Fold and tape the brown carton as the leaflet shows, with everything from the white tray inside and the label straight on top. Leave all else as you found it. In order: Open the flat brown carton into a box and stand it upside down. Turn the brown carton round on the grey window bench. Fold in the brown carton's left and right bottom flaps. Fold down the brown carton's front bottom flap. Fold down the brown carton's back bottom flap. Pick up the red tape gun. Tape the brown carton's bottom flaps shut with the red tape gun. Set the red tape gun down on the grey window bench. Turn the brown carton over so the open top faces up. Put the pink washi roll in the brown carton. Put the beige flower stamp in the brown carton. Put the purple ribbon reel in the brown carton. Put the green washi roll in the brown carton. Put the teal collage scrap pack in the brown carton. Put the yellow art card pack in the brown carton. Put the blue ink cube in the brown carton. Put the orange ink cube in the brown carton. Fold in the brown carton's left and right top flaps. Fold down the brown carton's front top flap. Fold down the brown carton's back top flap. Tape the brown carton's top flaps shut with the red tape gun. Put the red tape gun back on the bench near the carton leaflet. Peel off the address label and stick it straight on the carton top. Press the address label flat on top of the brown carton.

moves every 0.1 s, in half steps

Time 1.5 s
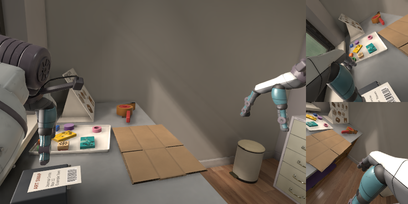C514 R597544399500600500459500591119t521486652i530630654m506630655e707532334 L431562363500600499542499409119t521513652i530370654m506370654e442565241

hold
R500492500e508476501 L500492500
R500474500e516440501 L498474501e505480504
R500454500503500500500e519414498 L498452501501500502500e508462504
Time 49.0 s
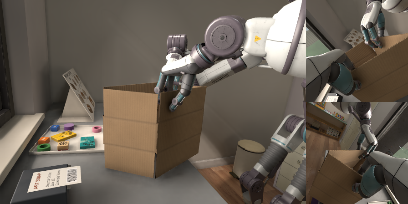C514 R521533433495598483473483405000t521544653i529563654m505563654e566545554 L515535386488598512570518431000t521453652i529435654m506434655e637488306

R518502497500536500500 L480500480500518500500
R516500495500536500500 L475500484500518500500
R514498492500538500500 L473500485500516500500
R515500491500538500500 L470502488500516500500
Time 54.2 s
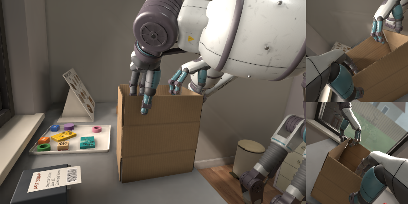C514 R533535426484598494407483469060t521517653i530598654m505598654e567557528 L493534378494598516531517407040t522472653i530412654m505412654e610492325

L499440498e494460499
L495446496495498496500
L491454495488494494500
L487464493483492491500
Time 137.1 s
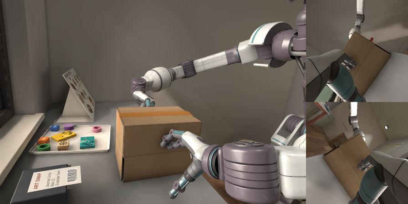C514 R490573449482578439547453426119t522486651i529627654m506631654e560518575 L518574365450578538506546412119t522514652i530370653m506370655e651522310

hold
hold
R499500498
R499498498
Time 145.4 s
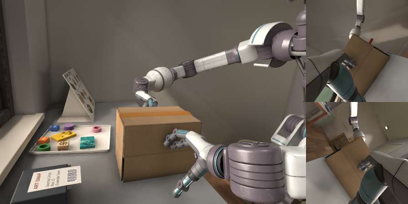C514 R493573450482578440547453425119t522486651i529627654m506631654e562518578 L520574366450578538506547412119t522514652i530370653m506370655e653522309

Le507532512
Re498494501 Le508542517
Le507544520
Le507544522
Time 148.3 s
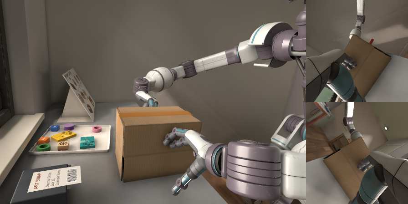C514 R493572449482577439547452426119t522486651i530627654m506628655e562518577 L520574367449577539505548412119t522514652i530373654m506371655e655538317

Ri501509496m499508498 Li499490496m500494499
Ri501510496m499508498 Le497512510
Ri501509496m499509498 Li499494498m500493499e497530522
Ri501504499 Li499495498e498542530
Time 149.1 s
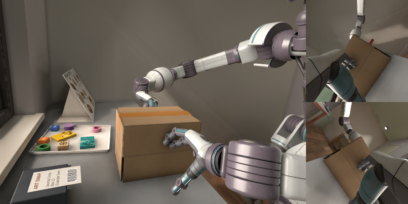C514 R493572449482577439547452426119t522486651i530626654m505627655e562518577 L520574368450577539505548412119t522514652i529374654m505372655e654550326

Ri500498501m499511498 Li500497499m501491499
Rm499512498 Li500499500m501490499
Ri499500500m499513498 Lm501489499
Ri500504499m500514498 Lm501489498
Ri500505498m500515497 Li500500499
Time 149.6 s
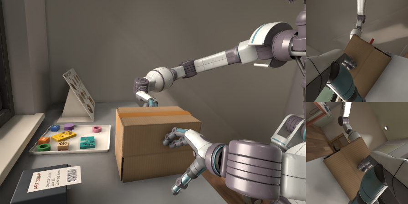C514 R493572449482577439547452426119t522486651i530626655m505628655e562518577 L519574367449577539505548412119t522514652i530374655m506372655e655551327

Lm501488498
Ri500505498m500514497
R504500489m500515497 Li500498501m501487498
R504492489i500505499 L499496508i500499501m501486497
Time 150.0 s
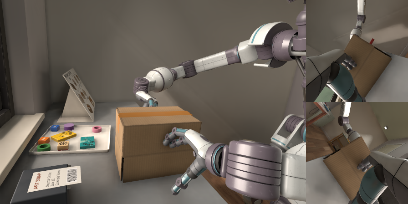C514 R493572449482577439547452426119t522486651i530626655m506628655e562518577 L519573367449577539506548412119t522514652i530374654m506372655e655551327

R504482489m500516497 L499488508m500486497
R505472491502500493500i500505498 L499476511501502492500i500495499m500485497
R505470494505500484500m499516496 L501470514505502484500i500494498
R504468495509500478500 L499466516506502478500i500493498m500484497
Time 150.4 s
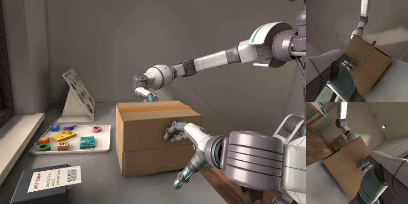C514 R494567449488579440543450425119t522486651i530628654m506630655e561516577 L520568368455579542509550414119t521514652i530374655m506372655e653549326

R505466494509498475500i500504498 L498468517508502474500i500493498
R505462494508498471500i500504499 L498464517510502470500i500493497m500484497
R505464496510500467500i499503499 L499464518510502467500i501492497
R505464496510500464500i499503499 L500464520510502464500m499485497
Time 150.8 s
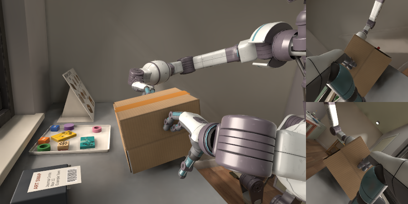C514 R494560450503582443534445424119t522486651i530629654m506631654e558512575 L521562369469582548518555418119t521514652i530373654m506370655e647544325

R506468498512500463500 L500468520510502464500i501492497
R508468497512498463500i500504498 L500468520512502466500
R508470497512498466500m500513497 L500468520512502466500i501492497
R506470495512498466500i500501500 L502470519512502463500
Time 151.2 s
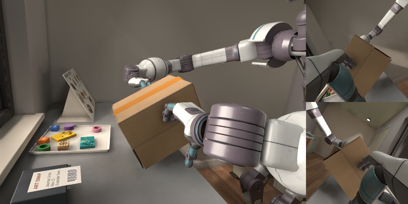C514 R496552453528581448518443420119t522486651i530630653m505631654e555509572 L522554371492581558533557425119t521514652i530370653m506368655e641541325

R508472497513498465500i501500500 L500470520512502463500
R508474497510500464500i500498501 L500476520512502466500
R508478497510500464500i500496501m500513498 L500478520513502467500
R509486498509500463500i500494502 L503484520514500466500i500496498m500489497
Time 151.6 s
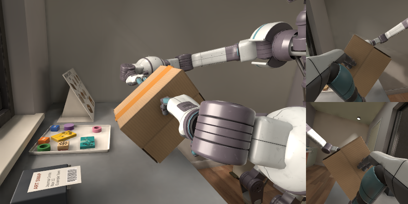C514 R497546454548574452502445417119t522486651i530626654m505630654e552508568 L523548373511574567547555431119t521514652i530368653m506367654e636538326

R510486497506500462500i500498501 L503486520516500465500
R510492497505500464500i500503500m501513498 L503492520516500465500i500497499m500490498
R510494497506500465500i500505499 L503494520516498468500i500496499
R510498497508502464500 L503496520516498468500
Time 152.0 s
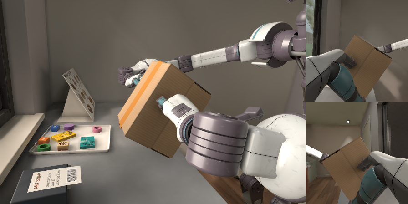C514 R499544455564560453486449415119t522486651i530627654m506630655e552510566 L525546376524560576562551440119t521514652i530368653m506368654e635539328

R512500496506502462500i500502499 L503500520517498467500m500490498
R510502497506502462500i500503499 L504504522516498465500i500498499
R510506497508502464500m500513497 L504508522514496466500i500499500m500491498
R510508497508504464500i500503499 L504508522514496466500
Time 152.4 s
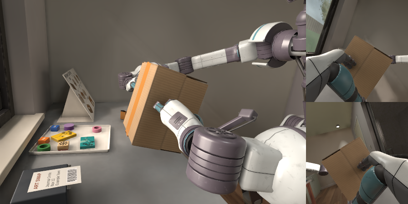C514 R500544457576543452469458414119t522486651i530629654m506631654e553512566 L526545378532543584576542450119t521514652i530368653m506368654e636542329

R513510497508504464500 L504510522514496466500i501500500m500491499
R512506499508504464500 L504506522514498466500m500492499
R510500497508504464500m499512498 L503500520514498466500i500501500
R510492497508504464500i500501500 L503492520514496466500
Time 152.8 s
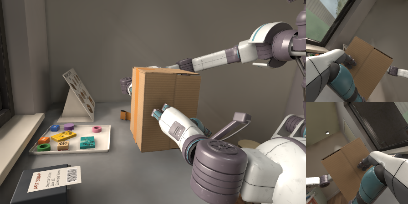C514 R501543458582524449455472415119t522486651i530629654m506631654e555516568 L526545380536525590587527458119t521514652i530369653m505369654e639545330

R510486497509504463500m499511498 L504486522514496466500i500501500
R509484495510504464500 L503484520513496467500m501491499
R509486495509504465500 L503484520512496466500i500501501
R508490497509504465500 L503488520513496465500
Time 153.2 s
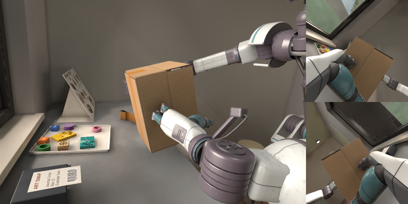C514 R502540459583507445445491417119t522486651i530630653m506632654e559519572 L527541383534507594593508465119t521514652i530369653m506370654e644546328

R508492497510506464500 L501490522514494466500
R509494495510506464500m499509499 L500494520513492467500
R511496494510508464500 L501496522512492466500m501490500
R509500495513508465500m499508499 L500498523512492466500
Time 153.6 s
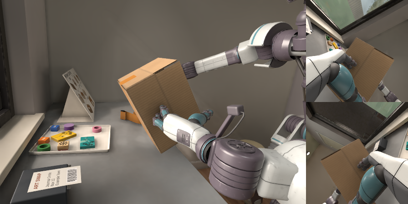C514 R502538459578491438439512422119t522486651i530630653m506633654e563520578 L526540385526492596596487474119t521514652i530370654m505369654e650547325

R506502495513508465500m500507499 L499500521512492466500
R505508494512508466500 L497508522510492464500m501492499
R505518491513508467500m500506500 L496516521510492464500m501494499
R504524492514508466500 L496522521510492464500m502495499
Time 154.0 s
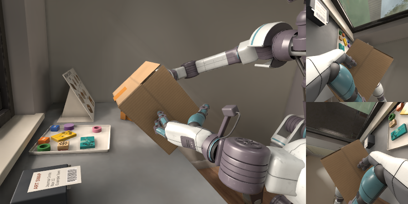C514 R501540459568480430438535430119t522486651i530630653m506633654e567519583 L525542387513481597591464481119t521514652i530370654m505365654e656545322

R504526492516506465500m499505500 L496524521509492465500m502497500
R502528493516506465500m499504500 L493526520509492465500m502499500
R501530492516506468500m500503500 L490528520508494464500m501500500
R497534490517506467500m500502500 L487534520508494464500m501501500
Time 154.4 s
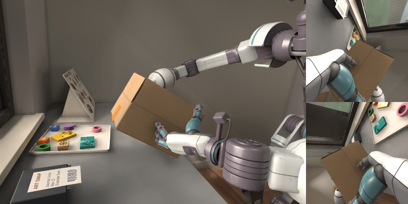C514 R499546459557475422444558441119t522486651i530630653m505635654e568516587 L522548389499476597580441486119t521514652i530370654m506366654e659542319

R494536489518506468500m500501500 L486536518506492465500m501501500
R494538489518506468500m500500501 L486538518505494464500m501501501
R494540489518506468500m500499501 L485538517505494464500m500501501
R494540489518504471500m500498501 L484538515504494466500m500501501
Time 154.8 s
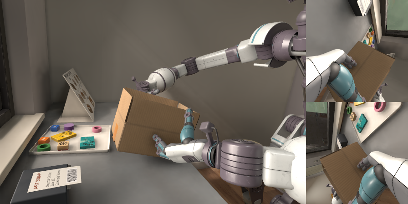C514 R497554458546475415456577454119t522486651i530630653m506634654e567513587 L519556391486475596562422489119t521514652i530370654m506368654e657538316

R494540489516502475500m500498501 L485538517502496470500m500501501
R494538489513502477500m500497500 L485538514502498473500
R494538489511502479500 L487536515503498478500m501501501
R499530488507500487500m500498500 L490528513502498486500m501502500
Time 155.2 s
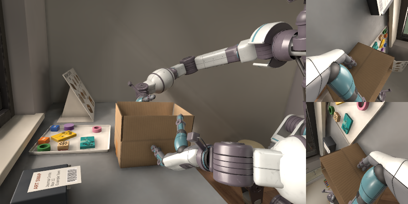C514 R494562457540478411468588464119t522486651i530630653m506630654e564512584 L516564393479479595547412491119t521514652i530370654m506369655e653536316

R503522488m500499501 L496520511
R505512491 L500512510
hold
Rm498507500 Lm498495500
Rm498508500 Lm498494500
Rm497509499 Lm497493500
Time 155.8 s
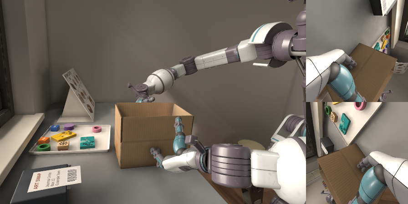C514 R494564456540479411468588465119t522486651i530630653m507625655e564512583 L516566393478479595546412492119t521514652i530370654m507374655e652536317

Rm497510499 Lm497492500
Rm497510499 Lm497492500
Rm497511499 Lm498492499
Lm498492499
Rm497511499 Lm498492499
Rm498511499
Rm498511499 Lm499492499
hold
Rm499511498
Rm499511498
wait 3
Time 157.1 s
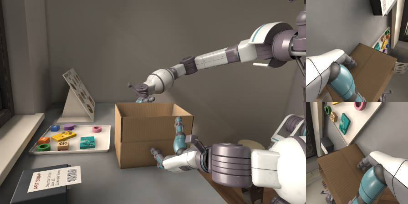C514 R495564457540479411468588465119t522486651i530630653m505631654e564512583 L516566393478480595546412492119t521514652i530370654m506369654e652536317

Lm500493499
Rm500509499
hold
hold
Lm500493500
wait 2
Rm500508499
hold
Lm500494499
hold
Rm500507499
hold
Rm500507500
hold
Rm500507500
hold
Rm500507499
hold
Rm500506499 L498502507m500494499
R498500504 L504500492
R493496523e512518506 L509496473504502502500
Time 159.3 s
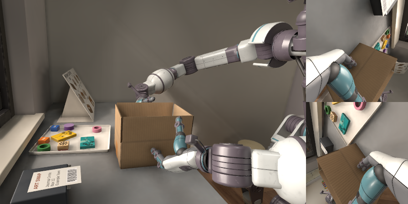C514 R494564457540479411468588465119t522486651i530630653m506634654e564512583 L516566392478479595546412491119t521514652i530370654m506366654e653536316

R486492538497498500500m500501500e520520513 L514490459501502502500m500501500
R486486544502498503500m500495500e518512514 L514482456497504502500m500505501
R488474540506496508500e512498516 L512472463489506506500
R488466534510494513500m500496500e508488517 L508464468483510511500
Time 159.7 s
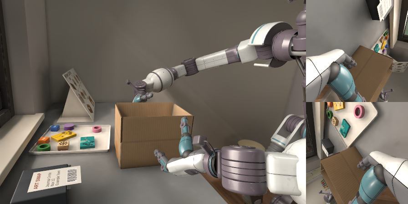C514 R492561464542480411467588465119t522486651i530630653m506633654e567514586 L519563385480480596547412492119t521514652i530370654m506368654e656532314

R489458526516492518500e502474516 L505458474476512511500
R489446521520490523500e497458515 L503446478473514514500m500501500
R489442519522488526500e493448513 L503442480470516513500
R492444519522488526500 L504446482468518514500
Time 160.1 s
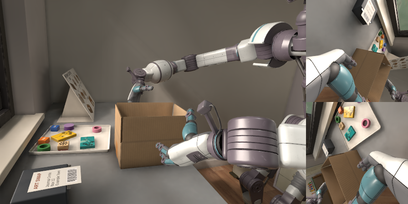C514 R490553470548497413457586473119t522486651i530630653m506631654e567506590 L520554379490497599554416503119t521514652i530370654m506369655e655523309

R488446514522488526500 L502446486468518514500
R486454511522490526500 L503454488468518514500
R482466509522488526500 L503464490468516514500
R476474505522488526500 L504470492468516514500
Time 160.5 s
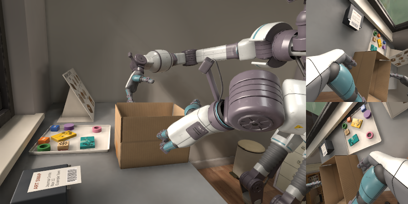C514 R487542473554524419441579484119t522486651i530630653m506631654e565498591 L522544376503522597565425515119t521514652i530370654m506369655e652514306

R473482501522488526500 L505478496468516514500e488462491
R472486499522490526500 L503484498468518514500
R472492496524490525500 L504486499468518514500
R472492496524488525500 L504486499469516516500
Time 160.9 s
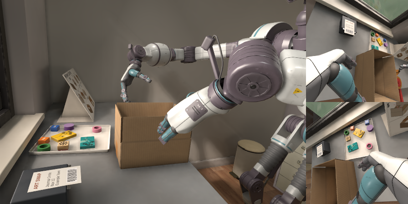C514 R482541473554546429429569491119t522486651i530630653m506631654e561493587 L523541375511545589574437523119t521514652i530370654m506369655e649507305

R470490498522488526500e479472479 L504484499469516516500
R473490498522490526500 L506486501468516514500
R473492498522490526500 L506484501468516514500
R473494498522490526500 L506488501468516514500
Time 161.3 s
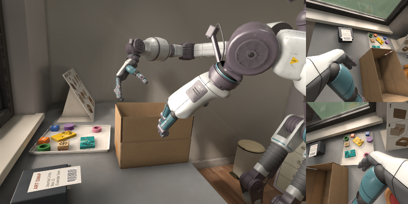C514 R476540473548566442417556495119t522486651i530630653m506631654e557488583 L524539374515565574583451526119t521514652i530370654m506370655e648502304

R472492496522488526500 L506488501468516514500
R474492495522488526500 L506488501468518514500
R474492495522490526500 L506486501468518514500
R475494497522490526500 L507488502468516514500
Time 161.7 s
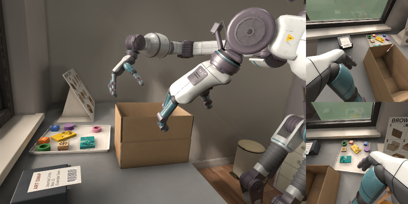C514 R469539473539582458409541496119t522486651i530630653m506631654e554485579 L525537373515582555591467525119t521514652i530370654m506370655e647498304

R476492495524488527500 L508488504468516514500e498476497
R476494495524488527500 L510488503470516513500e498476497
R475494497522490526500 L507486502470516513500
R475496497524490525500 L508492501468516514500
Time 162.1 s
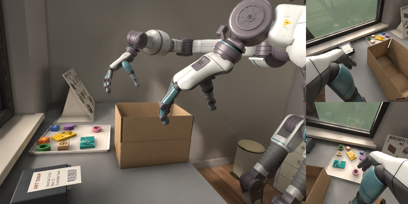C514 R463538473525594475403524493119t522486651i530630653m506631654e552482575 L527535373511594533596481520119t521514652i530370654m506370655e646494303

R475494497522490526500 L507488502469516516500
R476494495522490526500e491484485 L508490501468516514500
R478496497522490526500e491484485 L510492503468516514500
R476496495522488526500 L508490504470516513500
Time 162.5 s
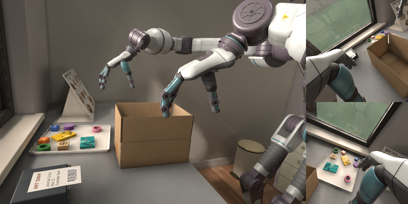C514 R457537473508599492401507489119t522486651i530630653m506631654e549479572 L528533372503599510599496511119t521514652i530370654m506370655e646491303

R485500497515492516500 L507496502479512509500
R493500498 L501498502
R498500501501500502500
hold
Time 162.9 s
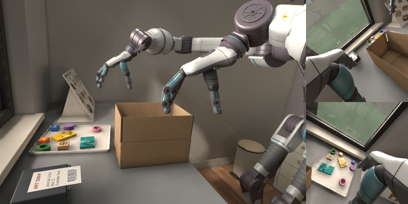C514 R455537473500600499401500485119t522486651i530630653m506631654e549479571 L529532372500600500600500506119t521514652i530370654m506370655e646490303

hold
R500500500
hold
hold
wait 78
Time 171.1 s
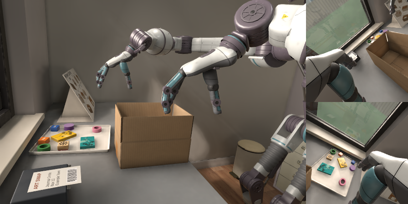C514 R455537473500600499401500485119t522486651i530630653m506631654e549479571 L529532372500600500600500506119t521514652i530370654m506370655e646490303

R500456500
R500414500
R500388500e499454498
R503400500e498458497
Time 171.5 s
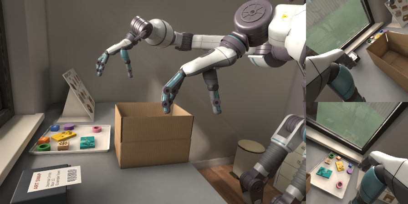C514 R455523473500600499401500485119t522486651i530630653m506631654e549474571 L529532372500600500600500506119t521514652i530370654m506370655e646490303

R500434500e498472494
Re499490498
Le502496499
hold
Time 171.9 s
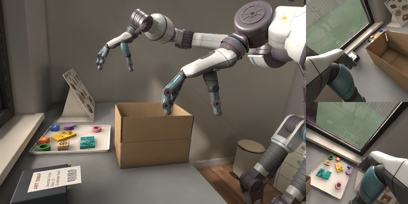C514 R455516473501600499401501485119t522486651i530630653m506631654e549470570 L529533372500600500600500506119t521514652i530370654m506370655e646491303

hold
hold
hold
hold
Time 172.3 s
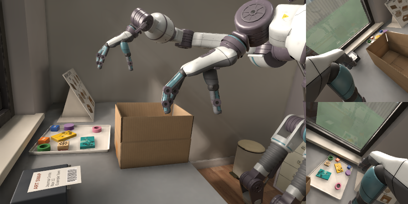C514 R455515473500600499401500485119t522486651i530630653m506631654e549469570 L529532372500600500600500506119t521514652i530370654m506370655e646490303

hold
hold
R502500499
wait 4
L502500499 B501499500
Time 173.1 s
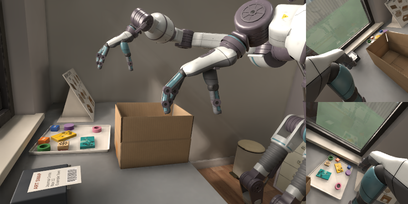C514 R455515473500600499401500485119t522486651i530630653m506631654e549469570 L529532372500600500600500506119t521514652i530370654m506370655e646490303

L506500498 B502499500
L508500497 B503498500
L508500497 B504497500
L510500497 B505496500
